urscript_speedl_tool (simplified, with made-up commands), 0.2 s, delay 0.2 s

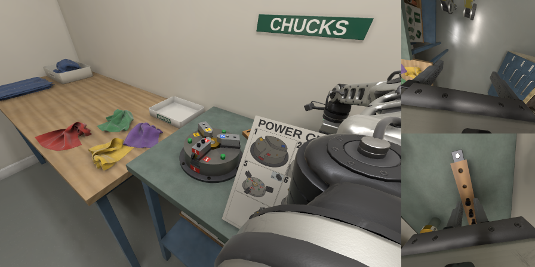R 450 443 538, 0 100 0, 60 0 80, 25. L -366 51 -45, 0 100 0, -61 0 -80, 110. Base. Head -53 36. Camera 1359, 0 58 81, 100 0 0

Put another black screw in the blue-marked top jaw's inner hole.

right: speedl(in_tool([0.000, 0.000, 0.000, 0.00, 0.00, 0.00]), a=5)
right: rq_move(196)
left: speedl(in_tool([0.000, 0.000, 0.000, 0.00, 0.00, 0.00]), a=5)
left: rq_move(0)
set_base([0.000, 0.000, 0.00])
set_head([0.00, 0.00])
